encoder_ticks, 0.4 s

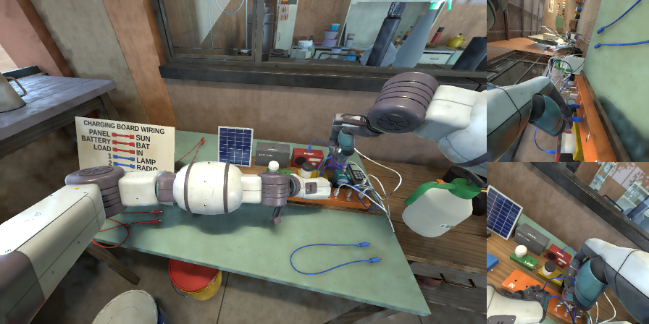R joints 117 60 -84 122 57 -78 65, 700 -217 228, 0 -1 -100, 100 -1 0, 0, tips 24 48 134, 28 64 135, 9 55 80. L joints 93 29 -87 113 12 -35 6, 695 -184 85, 74 -21 -63, 7 97 -24, 0, tips 19 -49 152, 24 -69 155, 9 -56 79. Torso joints 406. Base. Camera 228 12 585, 75 10 -66, 14 -99 0
3377,2730,1096,3440,2700,1162,2788,0,24,48,134,28,64,135,9,55,80,3103,2378,1059,3329,2189,1645,2114,0,19,-49,152,24,-69,155,9,-56,79,406,0,0,2048

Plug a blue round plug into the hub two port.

3377,2730,1096,3438,2701,1162,2787,0,25,52,132,29,60,133,9,55,80,3082,2383,1068,3321,2174,1668,2120,0,23,-61,149,27,-55,150,9,-56,79,406,0,0,2048
